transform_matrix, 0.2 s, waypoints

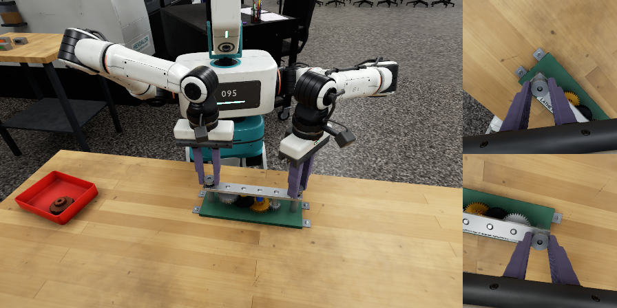R 414 -85 95, 0 0 -100, -22 -98 0, 28. L 480 129 95, 0 0 -100, 61 -79 0, 29. Base. Camera 923 -80 568, -79 8 -61, 12 99 -2
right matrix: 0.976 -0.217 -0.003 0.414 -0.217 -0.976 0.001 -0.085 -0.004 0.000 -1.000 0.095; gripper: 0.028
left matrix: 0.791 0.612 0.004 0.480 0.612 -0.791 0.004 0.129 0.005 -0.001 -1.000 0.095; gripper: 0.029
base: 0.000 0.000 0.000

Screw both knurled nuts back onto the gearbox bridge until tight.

right matrix: 0.743 -0.669 0.002 0.415 -0.669 -0.743 0.001 -0.085 0.001 -0.001 -1.000 0.095; gripper: 0.000
left matrix: 0.988 0.152 0.001 0.479 0.152 -0.988 0.003 0.128 0.001 -0.003 -1.000 0.095; gripper: 0.000
